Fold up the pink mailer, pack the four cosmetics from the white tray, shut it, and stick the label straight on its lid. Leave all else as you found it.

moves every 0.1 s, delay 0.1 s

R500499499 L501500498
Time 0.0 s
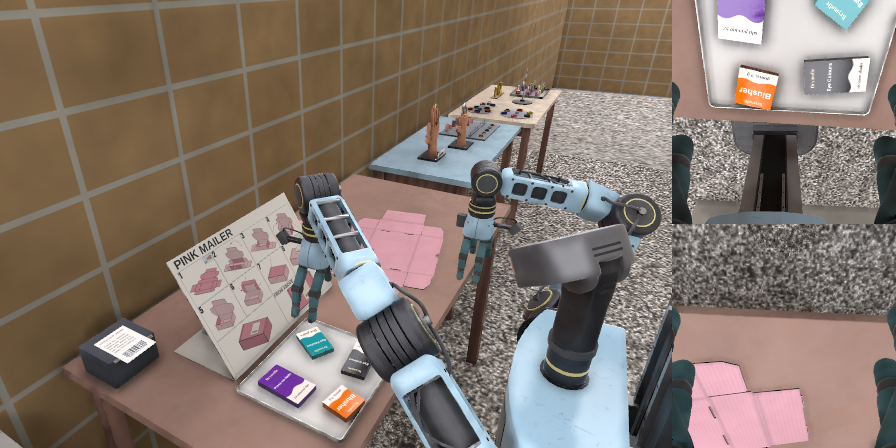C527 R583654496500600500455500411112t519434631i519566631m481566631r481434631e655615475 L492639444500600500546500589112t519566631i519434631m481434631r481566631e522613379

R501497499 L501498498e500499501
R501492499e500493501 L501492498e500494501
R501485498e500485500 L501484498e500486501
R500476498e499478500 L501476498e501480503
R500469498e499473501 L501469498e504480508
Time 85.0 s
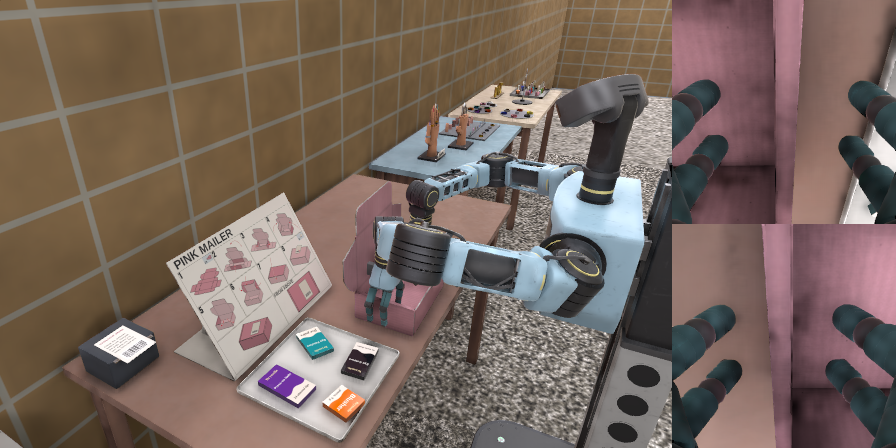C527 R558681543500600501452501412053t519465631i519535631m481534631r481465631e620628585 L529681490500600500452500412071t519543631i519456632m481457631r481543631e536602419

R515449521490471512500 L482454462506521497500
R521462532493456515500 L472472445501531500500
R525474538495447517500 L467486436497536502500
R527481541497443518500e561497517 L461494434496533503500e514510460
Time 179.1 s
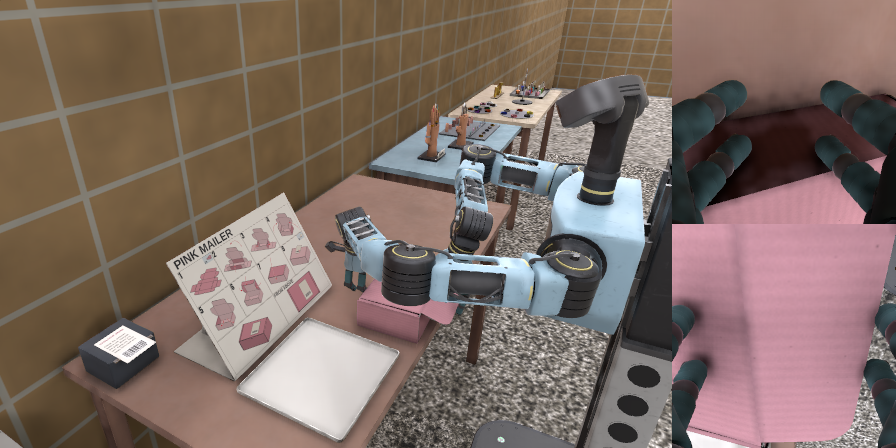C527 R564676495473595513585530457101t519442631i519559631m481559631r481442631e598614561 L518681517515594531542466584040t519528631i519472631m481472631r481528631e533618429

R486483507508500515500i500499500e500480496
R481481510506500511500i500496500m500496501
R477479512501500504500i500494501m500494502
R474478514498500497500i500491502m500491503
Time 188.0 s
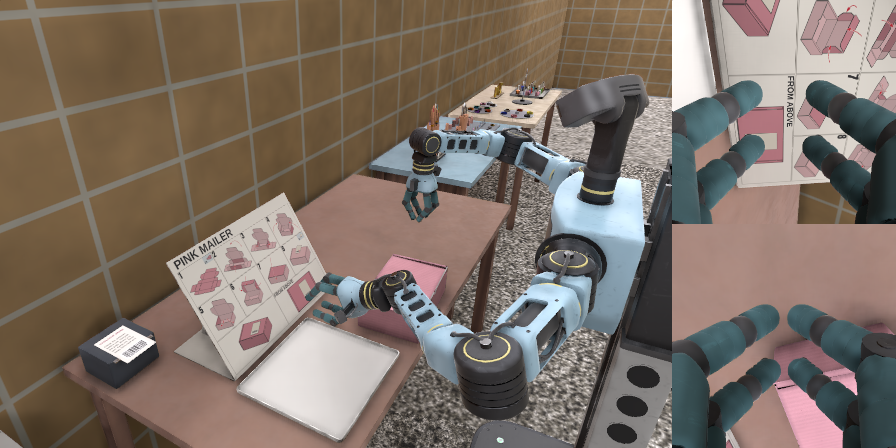C527 R560654564500600500576500434004t519490631i519510631m481510632r481490631e630612590 L489661469421542545464409521023t519520631i519480631m481480631r481520631e553623372

B523540500
B527547500
B531552500
L501499499 B533555500
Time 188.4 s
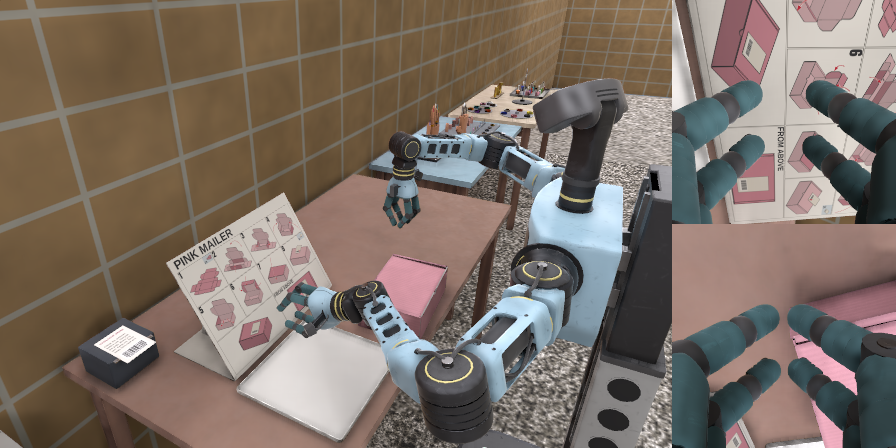C527 R543655553500600500576500435004t519490631i519510631m481510632r481490631e613612580 L472662458421542545463409521023t519520631i519480631m481480631r481520631e537623362

B533557500
B533556500
B532553500
B529549500
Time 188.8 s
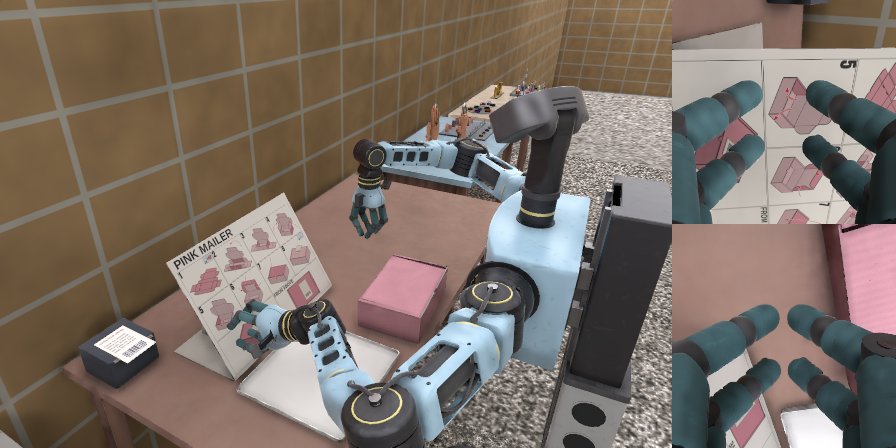C527 R515654537500600500576500435004t519490631i519510631m481510632r481490631e584612562 L445662442421542545463409521023t519520631i519480631m481480631r481520631e507623344

B525544500
B521536500
B516527500
B511518500
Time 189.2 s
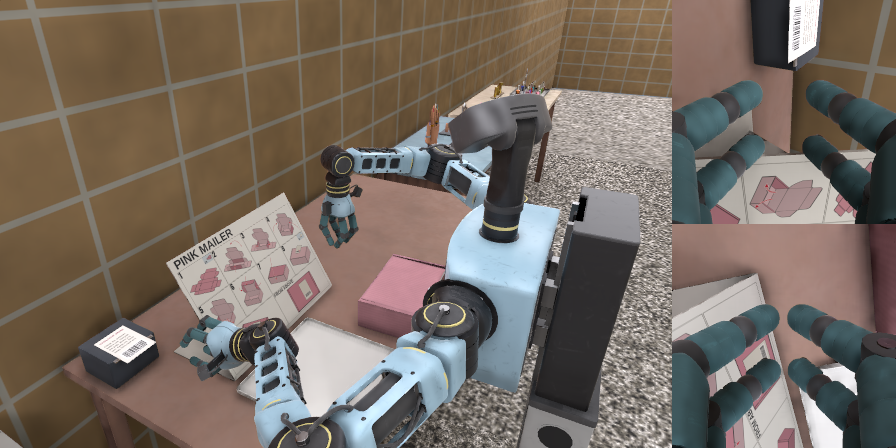C527 R499654527500600500576500435004t519490631i519510631m481510632r481490631e571612554 L428662432421542545463409521023t519520631i519480631m481480631r481520631e494623336

hold
hold
hold
hold
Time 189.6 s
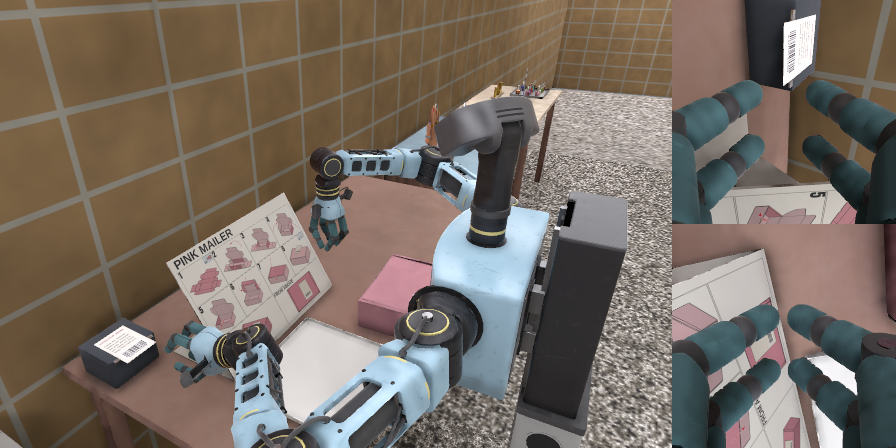C527 R495654524500600500576500435004t519490631i519510631m481510632r481490631e566612551 L424662429421542545463409521023t519520631i519480631m481480631r481520631e489623333

hold
hold
hold
hold
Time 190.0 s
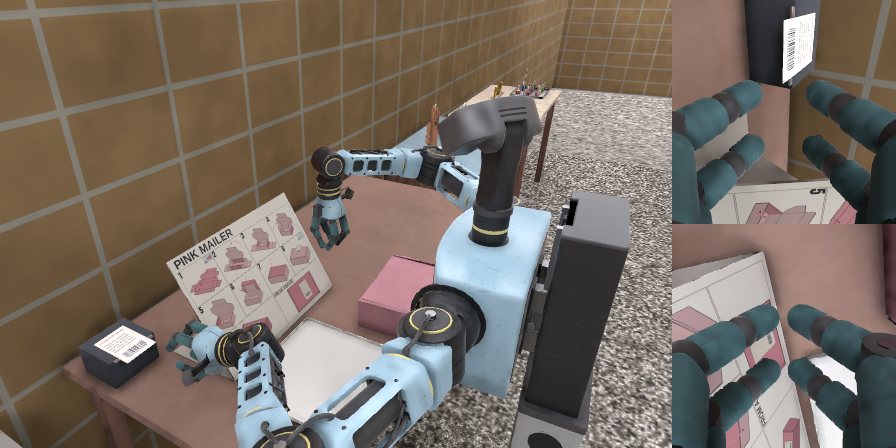C527 R495655524500600500576500434004t519490631i519510631m481510632r481490631e566612551 L424662429421542545463409521023t519520631i519480631m481480631r481520631e490623333

hold
hold
hold
L488504507
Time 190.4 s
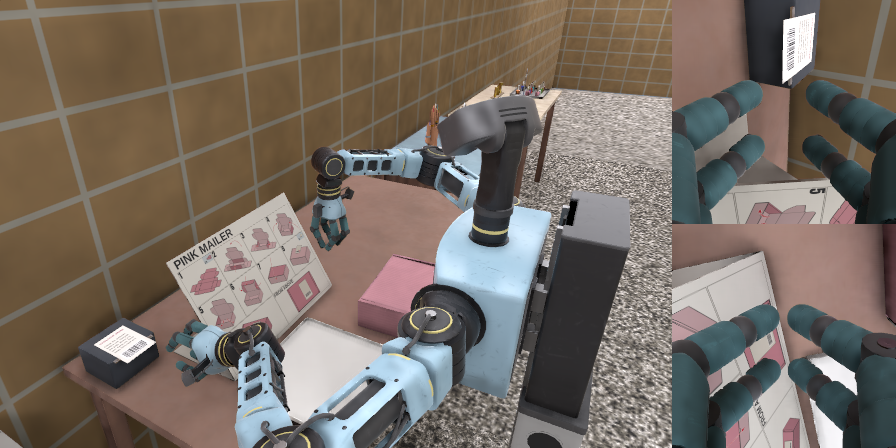C527 R495654524500600500576500434004t519490631i519510631m481510632r481490631e566612551 L424662429421542545463409521023t519520631i519480631m481480631r481520631e490623333

L475510514
L460516522
L452519526
L453518525
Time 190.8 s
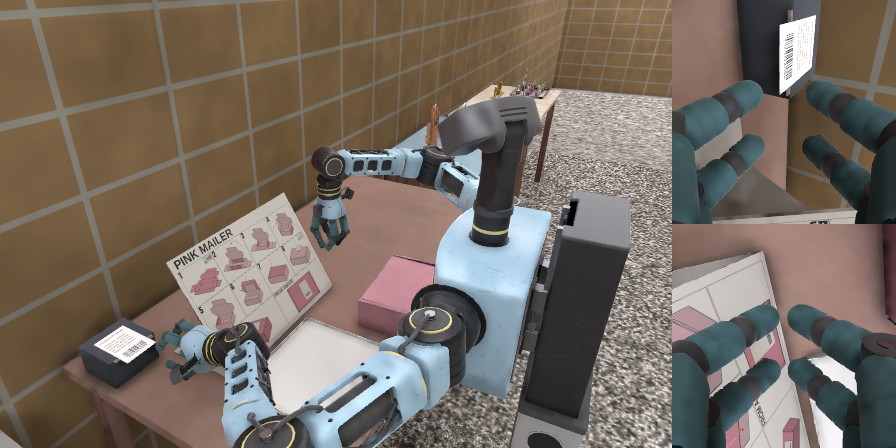C527 R495654524500600500576500434004t519490631i519510631m481510632r481490631e566612551 L413666435421542545463409521023t519520631i519480631m481480631r481520631e482625341

L461515522
L475509515
L488505508
hold
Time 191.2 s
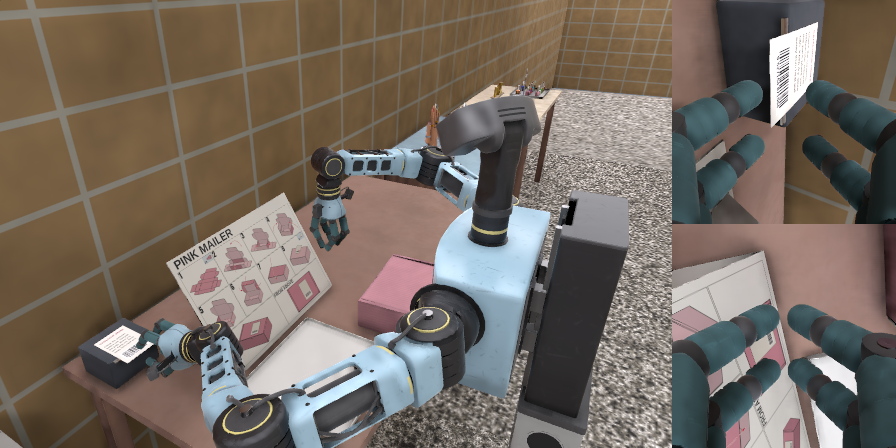C527 R495655524500600500576500435004t519490631i519510631m481510632r481490631e566612551 L403670441421542545463409521023t519520631i519480631m481480631r481520631e477627349

hold
hold
hold
L494506503
L487512506
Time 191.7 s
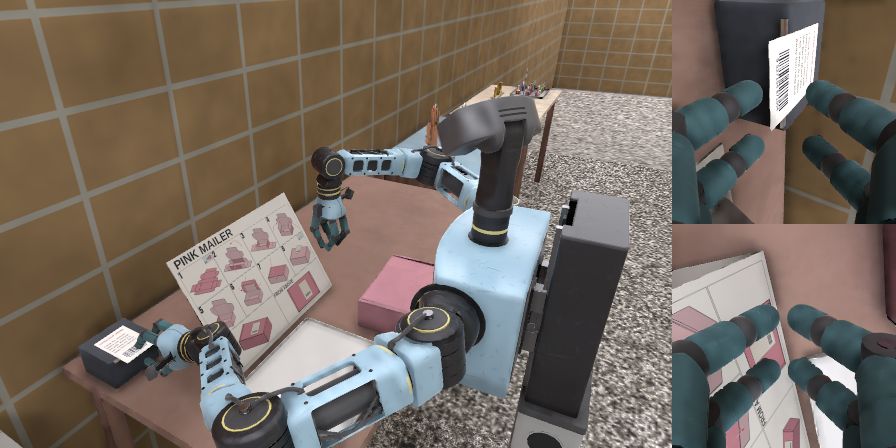C527 R495654524500600500576500434004t519490631i519510631m481510632r481490631e566612551 L402671441421542545463409521023t519520631i519480631m481480631r481520631e477627350

L481515510500501500500
L479514512
L481510512
L484506510
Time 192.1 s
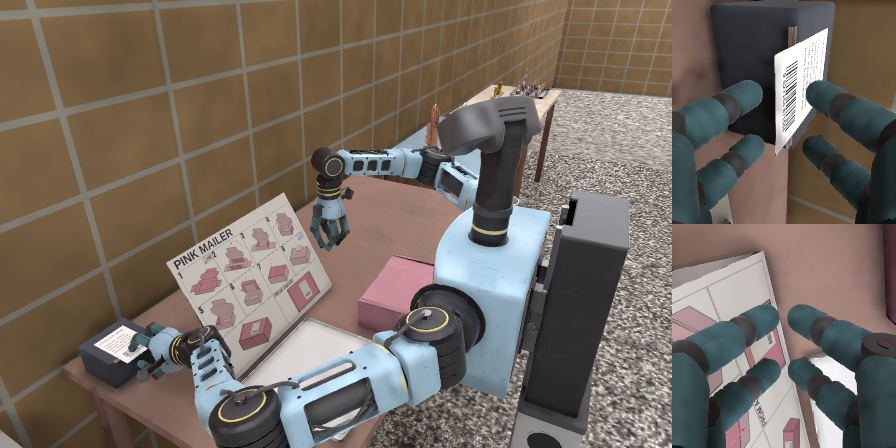C527 R495655524500600500576500434004t519490631i519510631m481510632r481490631e566612551 L395676445422542546463409521023t519520631i519480631m481480631r481520631e474629356

L490502506
L495500503
hold
hold
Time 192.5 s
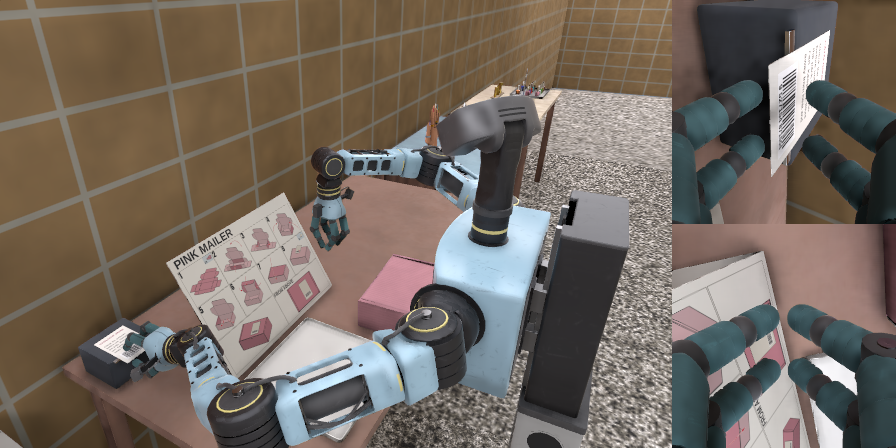C527 R495654524500600500576500435004t519490631i519510631m481510632r481490631e566612551 L393677447422542546463409521023t519520631i519480631m481480631r481520631e473630359

hold
Lt500494500i500505500m500505500r500496500
hold
Lt500494500m500505500r500496500
Lt500494500i500505500m500505500r500496500
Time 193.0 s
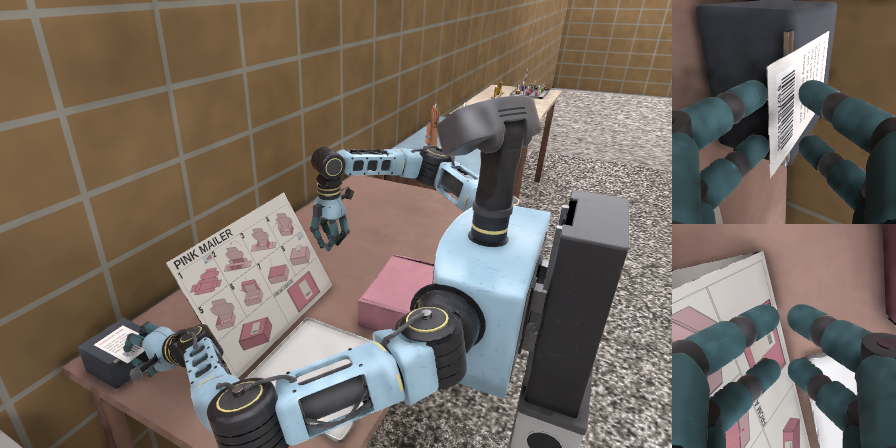C527 R495654524500600500576500434004t519490631i519510631m481510632r481490631e566612551 L393677447422542546463409521014t519514631i519484631m481484631r481516631e473630359

Lt500494500i500505500m500505500r500496500
Lt500494500m500505500r500496500
Lt500494499i500505500m500505500r500496500
Li500505500m500505500r500496500
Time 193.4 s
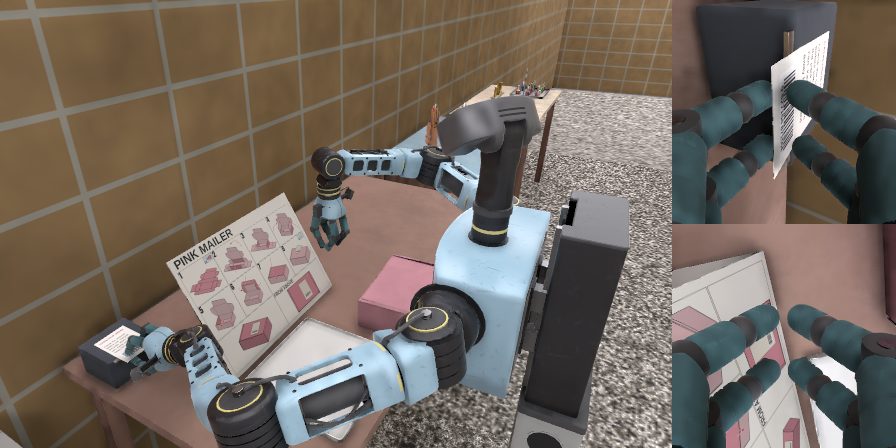C527 R495654524500600500576500434004t519490631i519510631m481510632r481490631e566612551 L393677447422542546463409521002t519507631i519489631m481489631r481512631e473630359

Lt500497500i500505500m500505500r500496500
L502499499t499500500i500505500m500505500r500496500
L507496496i500505500r500496500
L514491492t500500499i500501499m500500499r500495500
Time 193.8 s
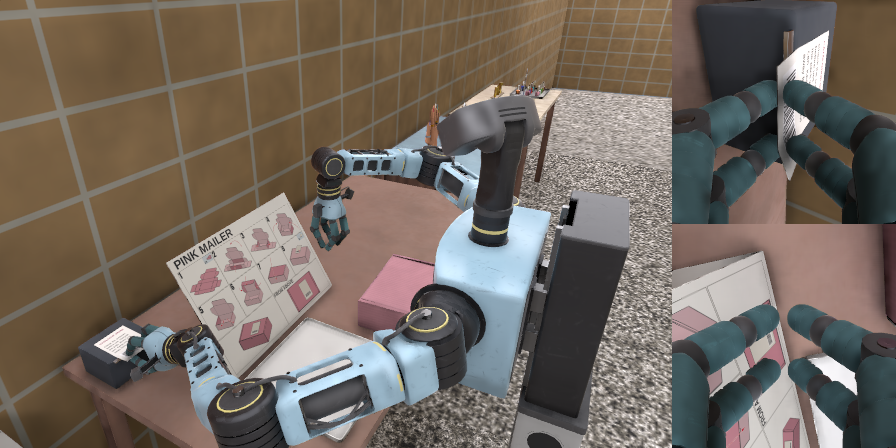C527 R495655524500600500576500434004t519490631i519510631m481510632r481490631e566612551 L393676447422542546463409521000t518507632i519492632m481493632r481509631e473630358

L522477488t500495498i500505497m500505497r500496498
L528462485t500490495i500513493m500513493r500489494
L531453482t500485493i500520489m500522489r500483490
L535450479t500485492i500523487m500523487r500480488
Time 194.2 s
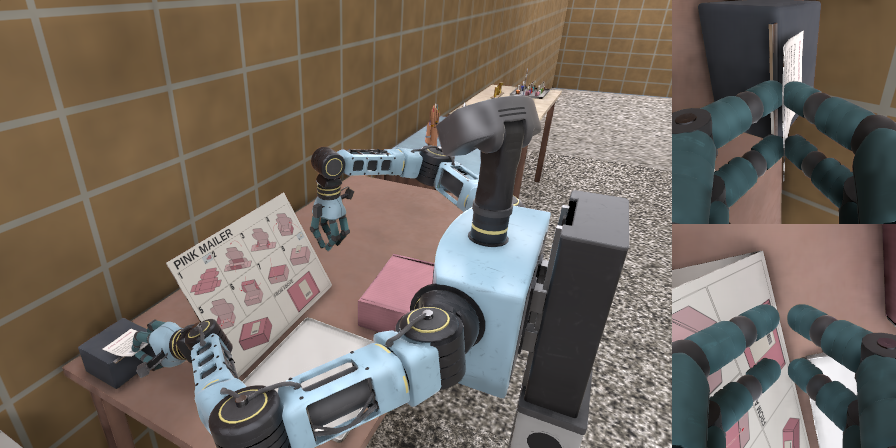C527 R495654524500600500576500434004t519490631i519510631m481510632r481490631e566612551 L401667442421542545464409521000t518505630i519494631m481495630r481507630e476626350

L540455473m500521488
L544463468
L543475468
L537484472t500487493
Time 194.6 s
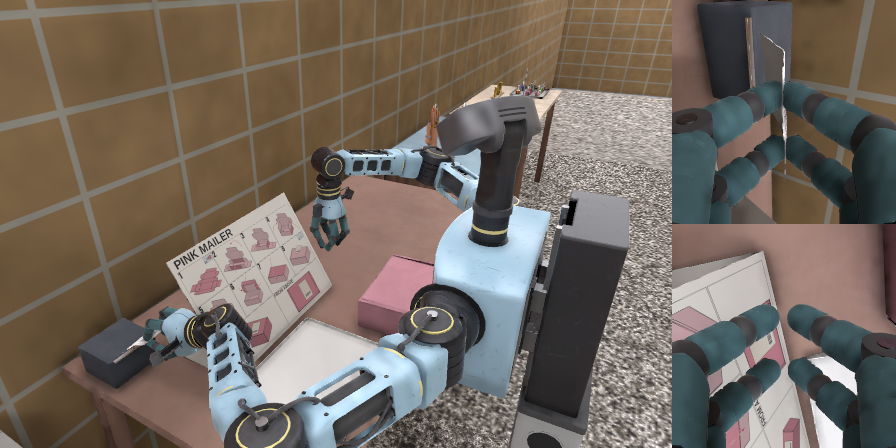C527 R495654524500600500576500434004t519490631i519510631m481510632r481490631e566612551 L413654432421542545464409521000t518505630i519494631m481496630r481506630e485621337

L524492482
L513496491
hold
hold
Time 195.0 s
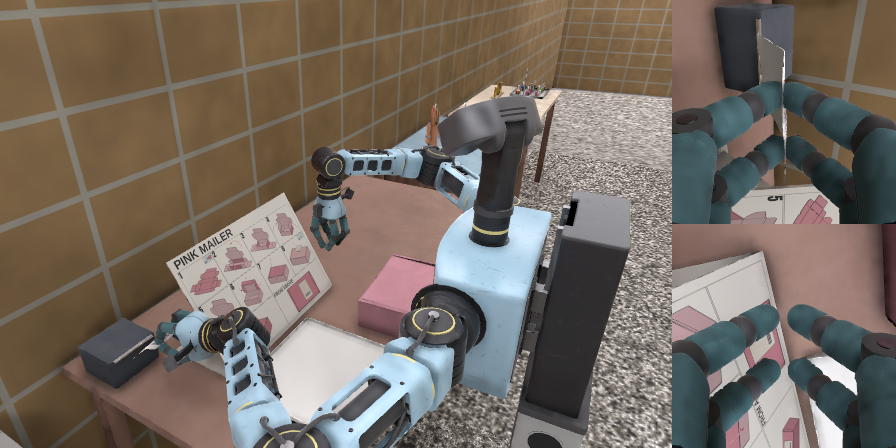C527 R495654524500600500576500434004t519490631i519510631m481510632r481490631e566612551 L419652428422542546463409521000t518505630i519494631m481496630r481506630e490621332

hold
hold
hold
hold
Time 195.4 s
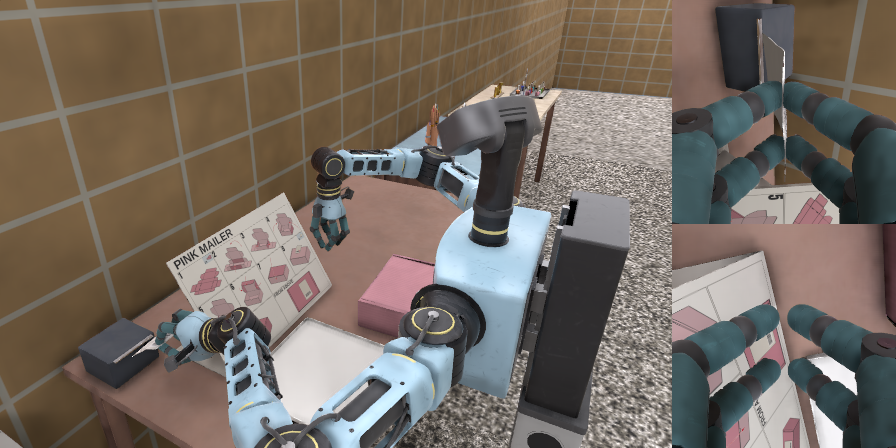C527 R495654524500600500576500434004t519490631i519510631m481510632r481490631e566612551 L419652428422542546463409521000t518505630i519494631m481496630r481506630e491621332

B496497502
B488491506
B479484510
B471479514
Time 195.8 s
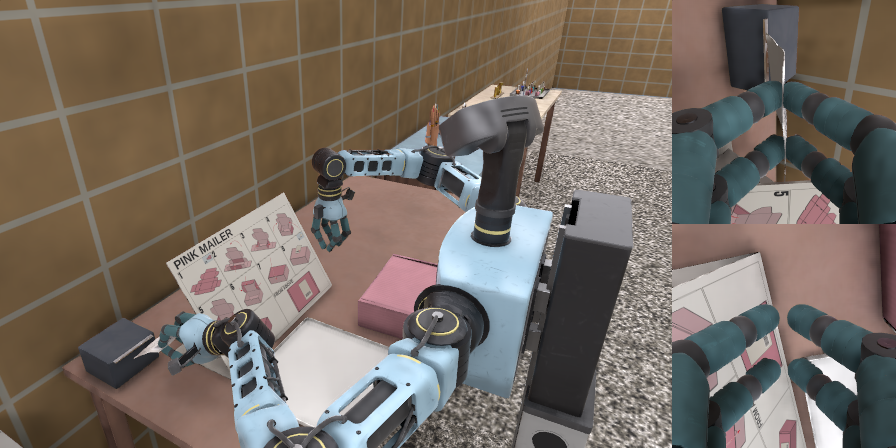C527 R498655524500600500577500436004t519490631i519510631m481510632r481490631e570612552 L424653426421543544463409520000t518505630i519494631m481496630r481506630e498621331

B464474518
B458469521
B453464524
B450461526
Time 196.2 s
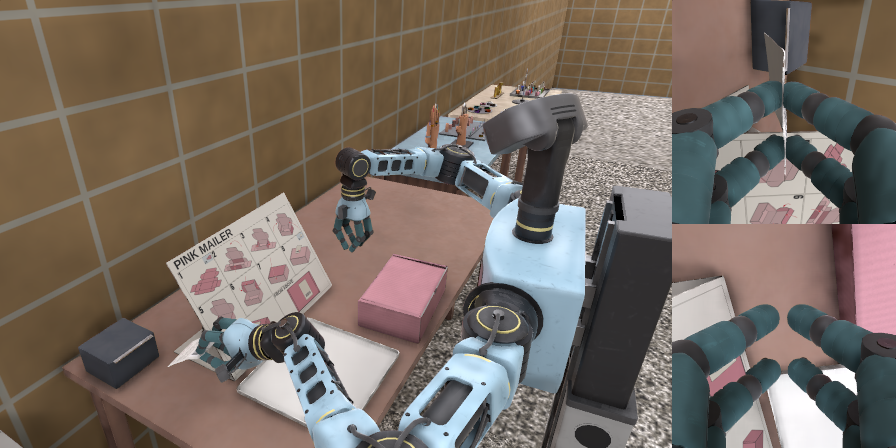C527 R513654522500600500580500440004t519490631i519510631m481510632r481490631e580612553 L444652421419542540462409518000t518505630i519494631m481496630r481506630e517621330

B447460527
B446459527
B446460526
B449461526
